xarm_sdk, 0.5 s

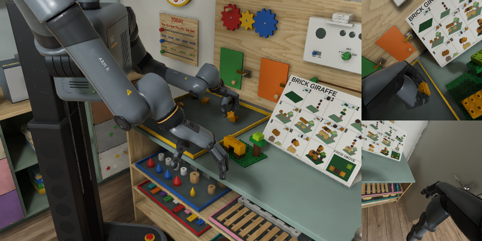R 395 -315 986, 0 0 -100, 100 0 0, 96, tips 17 -13 122, 29 106 123, 6 107 125, -18 107 121. L 486 305 827, 3 1 -100, -73 -68 -3, 25, tips 16 -25 123, 25 -65 125, 6 -67 124, -14 -42 56. Base. Camera 438 -987 1464, -11 88 -47, 99 12 -1
right.set_servo_cartesian([395.0, -314.9, 986.1, -180.0, 0.0, 90.0])
right.set_gripper_position(850)
right.move_thumb(16.8, -12.7, 121.9)
right.move_index(29.1, 106.0, 123.5)
right.move_middle(5.6, 107.0, 124.6)
right.move_ring(-18.0, 106.8, 121.1)
left.set_servo_cartesian([486.1, 305.2, 827.3, -178.5, -0.7, -47.3])
left.set_gripper_position(221)
left.move_thumb(15.6, -24.6, 123.2)
left.move_index(25.2, -65.5, 124.7)
left.move_middle(5.6, -66.6, 124.0)
left.move_ring(-13.5, -42.5, 56.2)
base.move(0.0, 0.0, 0.0)

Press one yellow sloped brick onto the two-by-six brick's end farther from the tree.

right.set_servo_cartesian([395.1, -315.1, 985.9, -180.0, 0.0, 90.0])
left.set_servo_cartesian([492.4, 207.6, 807.4, -178.6, -0.7, -47.4])
left.set_gripper_position(92)
left.move_thumb(21.4, -64.7, 105.5)
left.move_index(23.2, -43.0, 116.2)
left.move_middle(5.6, -48.2, 115.3)
left.move_ring(-13.4, -42.5, 56.1)
base.move(0.1, 0.0, 0.0)
